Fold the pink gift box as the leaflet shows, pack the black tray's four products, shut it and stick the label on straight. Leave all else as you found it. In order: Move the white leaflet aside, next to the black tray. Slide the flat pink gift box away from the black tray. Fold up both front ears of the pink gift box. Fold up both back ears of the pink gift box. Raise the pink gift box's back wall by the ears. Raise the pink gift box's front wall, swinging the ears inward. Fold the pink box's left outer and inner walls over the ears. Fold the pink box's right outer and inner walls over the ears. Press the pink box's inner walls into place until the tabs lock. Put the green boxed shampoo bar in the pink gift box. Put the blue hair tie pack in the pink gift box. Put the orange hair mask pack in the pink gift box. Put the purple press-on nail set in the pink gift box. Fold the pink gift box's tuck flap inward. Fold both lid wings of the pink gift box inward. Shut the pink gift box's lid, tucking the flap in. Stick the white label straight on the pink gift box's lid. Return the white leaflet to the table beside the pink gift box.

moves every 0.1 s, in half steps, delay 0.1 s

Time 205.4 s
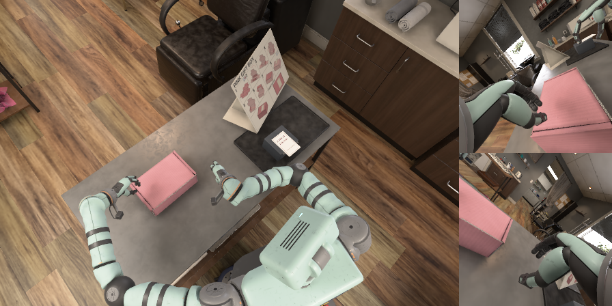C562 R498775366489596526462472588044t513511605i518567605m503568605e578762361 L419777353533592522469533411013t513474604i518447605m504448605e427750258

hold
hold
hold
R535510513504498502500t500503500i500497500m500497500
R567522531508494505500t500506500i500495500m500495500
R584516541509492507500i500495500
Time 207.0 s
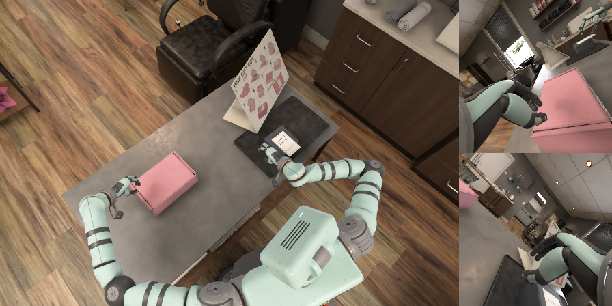C562 R548778392471586541454450573031t513518605i518561605m503561605e649750359 L419777353533592522469533411013t513474604i518447605m504448605e427750258

R601498520511490507500
R604498506511490507500e572424425
R605498496511492507500e558416425
R604500488511494507500e539412431
R596506483510492505500
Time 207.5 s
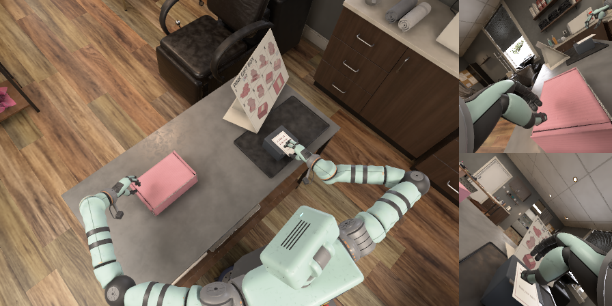C562 R578778397461578548452438562031t513517605i518561605m503561605e672730339 L419777353533592522469533411013t513474604i518447605m504448605e427750258

R563520492506492505500
R530528503504496502500
R511522509
R501512506502500502500
hold
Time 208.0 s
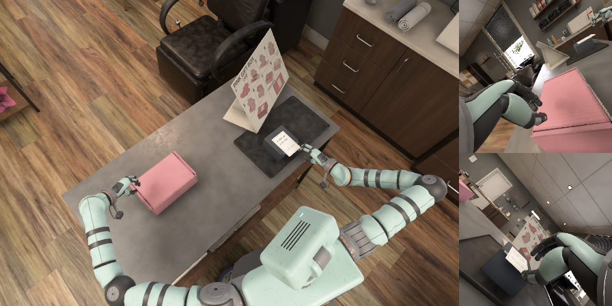C562 R593783396456575550451434556031t513517605i518561605m503561605e674721332 L419777353533592522469532411013t513474604i518447605m504448605e427751259

hold
R500496498
hold
R500500502
R493516511
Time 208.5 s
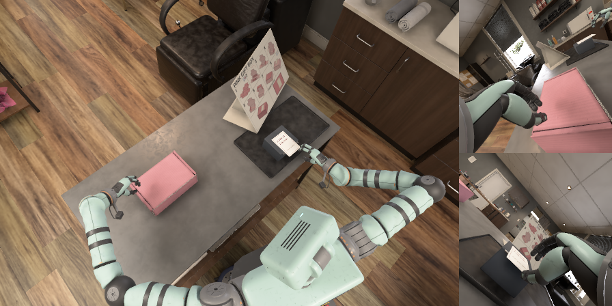C562 R592784397456574550452433556031t513517605i518561605m503561605e675723333 L419777353533592522469532411013t513474604i518447605m504448605e427750259

R484532521500502498500
R477530528
R475520528
R480510522
R486500515
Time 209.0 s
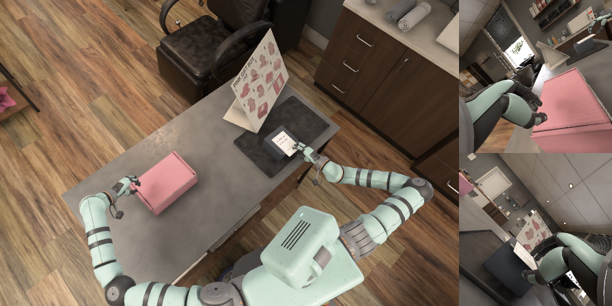C562 R588791403457575551451433557031t513517605i518561605m503561605e674737336 L419777353533592522469532411013t513474604i518447605m504448605e427750259

R493496505
hold
hold
Rt500503500i500497500m500498500
Rt500505500i500495500m500495500
Rt500505500i500495500
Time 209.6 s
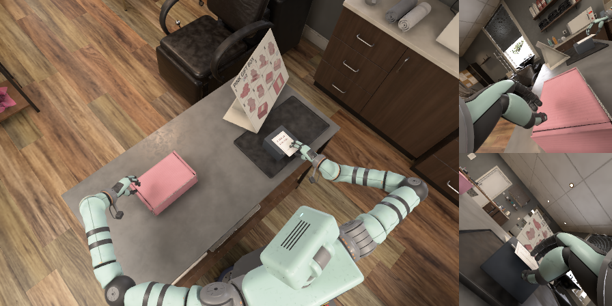C562 R585791405457575551451433557030t513518605i518561605m503561605e673740338 L419777353533592522469532411013t513474604i518447605m504448605e427750258

Rt500505500i500495500m500495500
Rt500505500i500495500m500495500
Rt500505500i500494500m500495500
Rt500505500i500494500m500495500
Rt500505500i500494500m500495500
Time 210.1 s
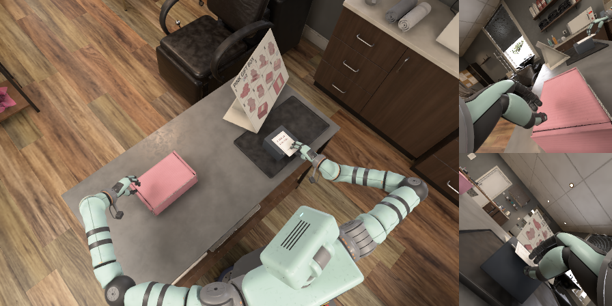C562 R585791405457575551451433557014t513526605i518552606m503552605e673740338 L419777353533592522469532411013t513474604i518447605m504448605e427750258

Rt500505500i500494500m500495500
Rt500505500i500494500m500495500
Rt500506500i500499500m500499500
Rt500503499i500497499m500499499
Rt500509497i500493497m500497498
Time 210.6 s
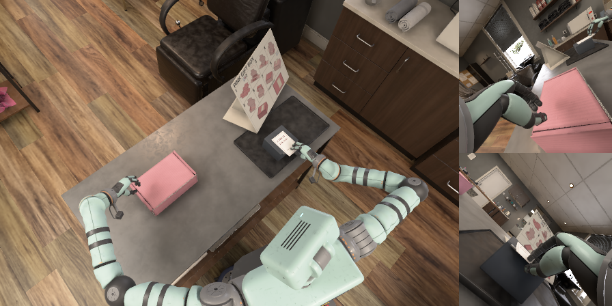C562 R586791405457574551451433556006t513529606i518547607m503549606e673740338 L419777353533592522469533411013t513474604i518447605m504448605e427750258

Rt500509497i499491497m500494498
Ri499491497
hold
Rt501508498
R502500498t501509497i500491497
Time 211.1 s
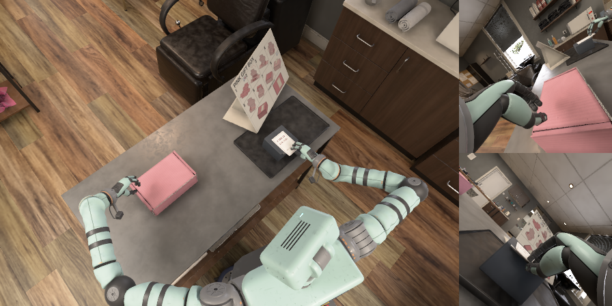C562 R585791405457574551452433556003t513531605i517546606m503548606e673740338 L419777353533592522469533411013t513474604i518447605m504448605e427750259

R502488500t501510497m501494498
R500472502
R498462504t501510497i499490496m500495498
R498452502t501510496i498490496
R498442502
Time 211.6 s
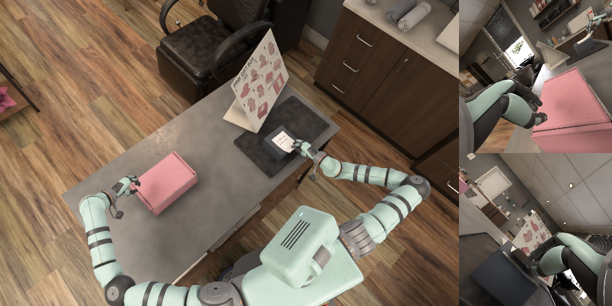C562 R585785406457575551451433557000t513535604i518544605m504545605e673736338 L419777353533592522469532411013t513474604i518447605m504448605e427750258

R498430502t501512496i499490496m500496498
R498416496
R493406489t502514494i500488495m501495497
R462422482
R428450475t502516493i497487494m501493497
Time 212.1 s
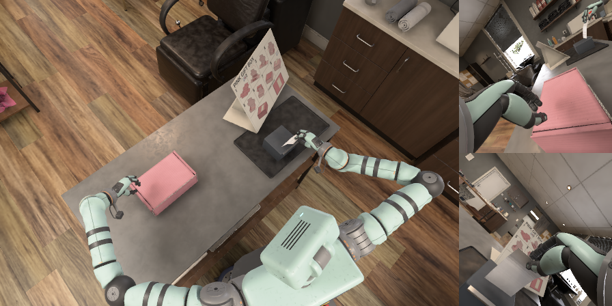C562 R583764405457575551451433557000t513535604i520542605m503545605e672720335 L419777353533592522469532411013t513474604i518447605m504448605e427750258

R408478475t502518492e468556561
R400494476500498500500
R398498474t503520491i494488495m500491496
R400498472t503521490i494488494m500491495
R400496472t503522490i494486493e415560570
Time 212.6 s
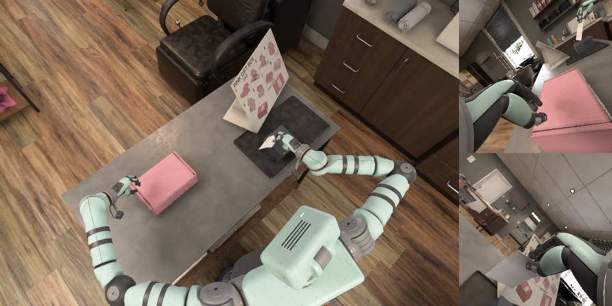C562 R556760399457575551451434556000t513535604i520541605m504544605e662734351 L419777353533592522469532411013t513474604i518447605m504448605e427750259

R400496474500498502500t505523489i497484492e405552563
R400496476e400548554
R402496476t505525488i497483491m501491495e393542544
R402498474502498500500t505525487e390538533
R402496474t505526486i497481490e389530525
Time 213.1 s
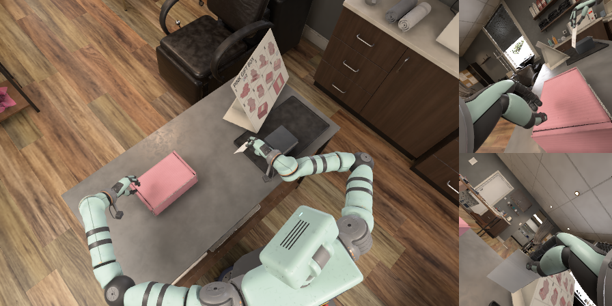C562 R528760392456575550451433556000t513535604i518541605m503544605e636748367 L419777353533592522469532411013t513474604i518447605m504448605e427750258

R402496474t505527485i497481489m501490494e390524517
R400496474e391518507
R400496474t506528484i497479488e392512499
R404496476500498502500e396508492
R404498476t506530482i497478487m498489493e401504486
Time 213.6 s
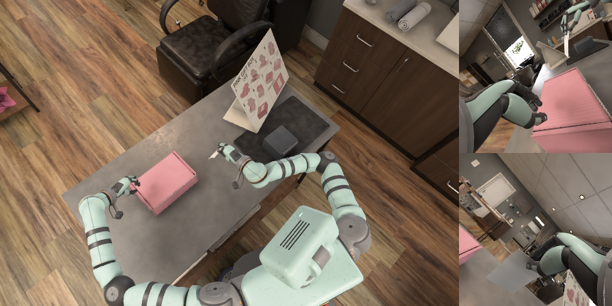C562 R502760386456574550450433555000t513536604i518542605m506544605e605754371 L419777353533592522469532411013t513474604i518447605m504448605e427750258

R404496476e401496480
R404496476e404490474
R404496478t507531482i497477487m501488493e407486469
R404496478500498502500e407482461
R402496478e410478455
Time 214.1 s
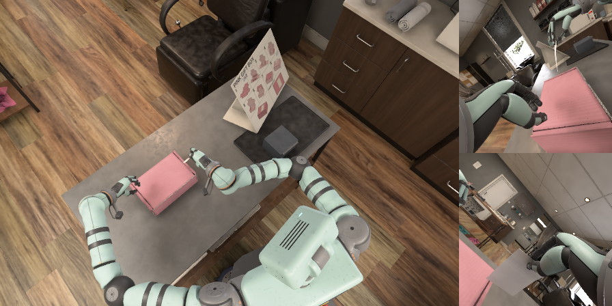C562 R471760379456575550449433555000t512536604i518542605m503544605e577752364 L419777353533592522469532411013t513474604i518447605m504448605e427750258

R404496478e409474445
R408498479e414474437
R427504483500498502500e431478443
R453512489e454482457
R480510498e474484477
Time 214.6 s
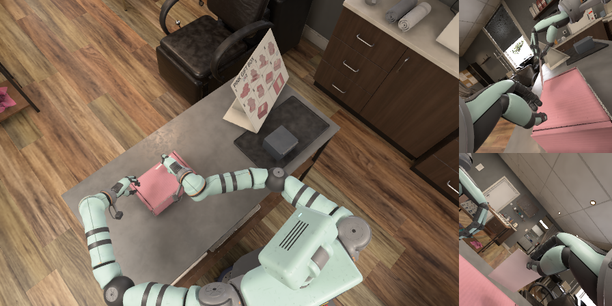C562 R446762373455575549449434554000t512536604i518542605m504544605e554746349 L419777353533592522469533411013t513474604i518447605m504448605e427750258

R498508502e491492491
R506504503
hold
Rt508530482i497477486
hold
R502498498
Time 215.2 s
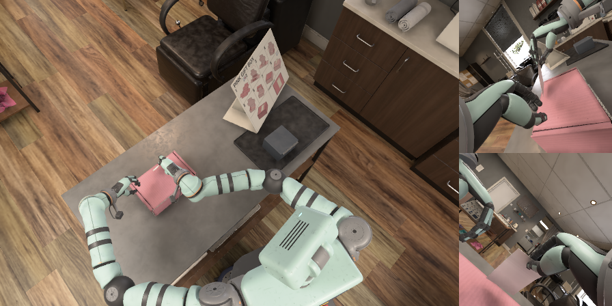C562 R444764373454574549449433554000t513536604i518542605m504544605e551744347 L419777353533592522469533411013t513474604i518447605m504448605e427750258

R502506500493508507500e489498489
R502514502487514513500e486498483
R502516502491510509500e487498485
R504514498e493498491 L506496501500500502500
R511510493502500502500e500502500 L521500514497498508500
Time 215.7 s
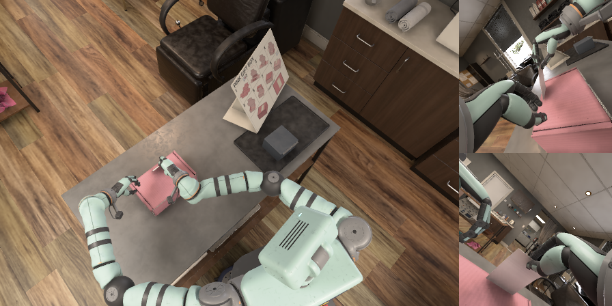C562 R444767374453575547457434561000t513536604i518542605m504544605e549744345 L419777353533592522469533411013t513474604i518447605m504448605e427750258

R517510488504500504500e505504507 L537504530493496513500
R522514482507500507500e509506509 L545508537490496517500
R524518478509500507500e509516509 L544506539490498517500
R522522476507500509500e510524505 L542506538492498517500
R520524480507500509500 L541506536492496517500
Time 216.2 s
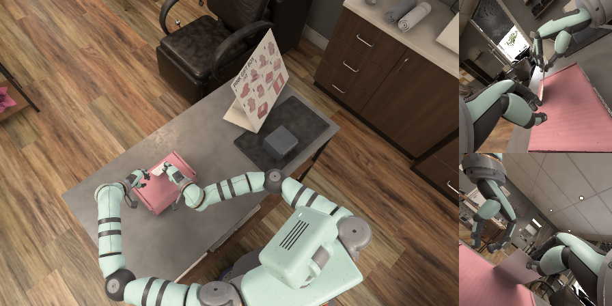C562 R447771370450570551460429558000t513536604i518542605m504544605e552746347 L427780361522596516468523408013t513474604i518447605m504448605e427748263

R520524482509500507500 L541506534492496517500
R518526484507500507500 L541508532492498515500
R513522487505500507500 L534504525493498511500
R509514491506500505500 L523502516495498510500
R507506495 L511500507
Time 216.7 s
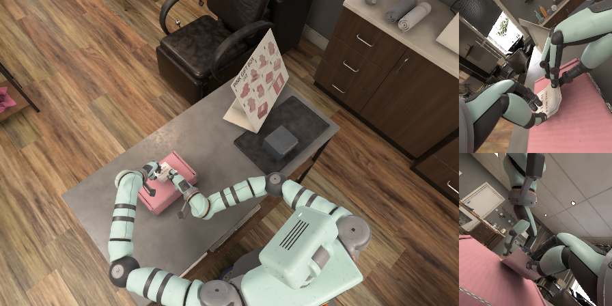C562 R451779366445562556465422553000t513536604i518542605m504544605e555753348 L436783370507599509468511406013t513474604i518447605m504448605e429747272

hold
hold
hold
R504502496502500502500 L506500501500500502500
R507510495504500504500 L510502503
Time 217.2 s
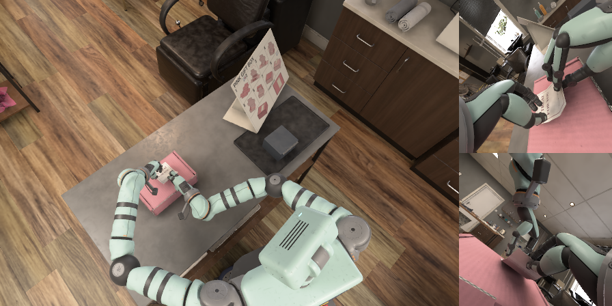C562 R452780365444561557466421552000t513536604i518542605m504544605e555754347 L437783371505600508468509406013t513474604i518447605m504448605e430746273

R509516495504500504500 L512504505498500502500
R509518495506500505500 L510504505
R507518495506500505500 L510504503500500504500
R507514495504500504500 L510504503
R507510495504500504500 L506506501
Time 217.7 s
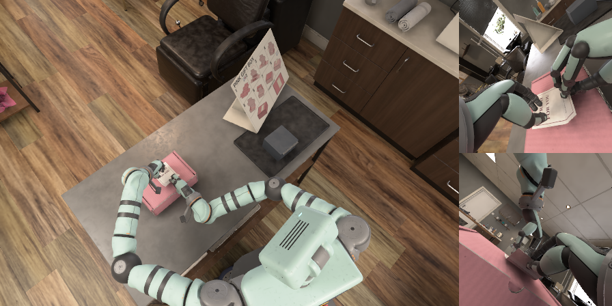C562 R453785364442556559470418548000t513536604i518542605m504544605e555759346 L439785372502600507468507406013t513474604i518447605m504448605e430747275

R504506496 L504510498
L502512498
Rt507524488i498482491m500491495 L502512498
R502496500t502509497i499494497m500497498 L504510498
R502494500t500499500i500501500m500501500 L504510498
